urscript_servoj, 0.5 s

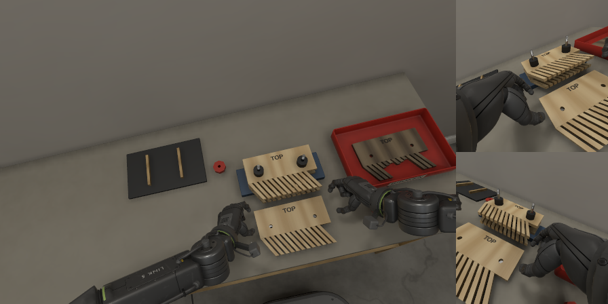R joints 87 62 -108 134 35 -47 99, 437 -113 67, -1 44 -90, 100 6 2, 26, tips 12 13 104, 12 66 105, 5 37 62, -8 34 55, -18 33 50. L joints 94 61 -117 135 32 -45 105, 435 111 66, -1 -44 -90, -100 5 -1, 27, tips 13 -12 104, 13 -66 105, 6 -36 62, -8 -34 55, -18 -33 49. Torso joints 673. Base. Camera 268 114 814, 44 2 -90, -19 -97 -11
servoj([1.5172, 1.0882, -1.8828, 2.3430, 0.6066, -0.8162, 1.7324]) # right
rq_move(171) # right
set_thumb([0.012, 0.013, 0.104]) # right
set_index([0.012, 0.066, 0.105]) # right
set_middle([0.005, 0.037, 0.062]) # right
set_ring([-0.008, 0.034, 0.055]) # right
set_little([-0.018, 0.033, 0.050]) # right
servoj([1.6487, 1.0565, -2.0370, 2.3509, 0.5596, -0.7905, 1.8399]) # left
rq_move(171) # left
set_thumb([0.013, -0.012, 0.104]) # left
set_index([0.013, -0.066, 0.105]) # left
set_middle([0.006, -0.036, 0.062]) # left
set_ring([-0.008, -0.034, 0.055]) # left
set_little([-0.018, -0.033, 0.049]) # left
set_torso([0.673])
set_base([0.000, 0.000, 0.0000])

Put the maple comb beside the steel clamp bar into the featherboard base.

servoj([1.3906, 1.1044, -1.8529, 2.3570, 0.4603, -0.8399, 1.8480]) # right
rq_move(170) # right
set_thumb([0.013, 0.012, 0.104]) # right
set_index([0.012, 0.067, 0.105]) # right
set_middle([0.005, 0.037, 0.061]) # right
set_ring([-0.008, 0.034, 0.056]) # right
set_little([-0.017, 0.033, 0.049]) # right
servoj([1.5511, 1.0703, -2.0354, 2.3651, 0.4195, -0.8203, 1.9709]) # left
rq_move(170) # left
set_torso([0.672])
set_base([0.000, 0.000, 0.0001])
